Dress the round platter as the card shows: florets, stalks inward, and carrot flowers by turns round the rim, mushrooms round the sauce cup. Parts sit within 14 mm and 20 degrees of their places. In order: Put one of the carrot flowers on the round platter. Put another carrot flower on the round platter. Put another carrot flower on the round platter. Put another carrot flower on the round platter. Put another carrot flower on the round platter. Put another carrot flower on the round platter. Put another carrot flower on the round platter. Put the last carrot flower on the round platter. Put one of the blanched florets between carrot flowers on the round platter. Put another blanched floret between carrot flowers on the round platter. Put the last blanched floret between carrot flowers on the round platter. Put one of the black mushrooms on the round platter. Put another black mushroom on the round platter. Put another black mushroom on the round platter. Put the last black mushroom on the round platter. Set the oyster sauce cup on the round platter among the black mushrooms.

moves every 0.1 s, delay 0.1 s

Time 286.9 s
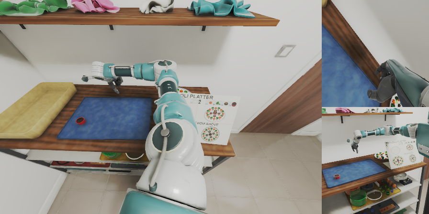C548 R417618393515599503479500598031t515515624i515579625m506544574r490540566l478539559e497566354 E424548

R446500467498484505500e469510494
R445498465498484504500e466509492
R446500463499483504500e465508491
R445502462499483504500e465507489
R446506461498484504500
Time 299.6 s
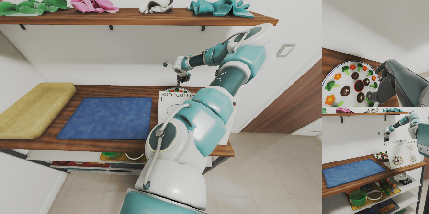C548 R532621414500600500548500588040t515509624i515584625m506544574r490541566l479539560e560532329 E424548

done
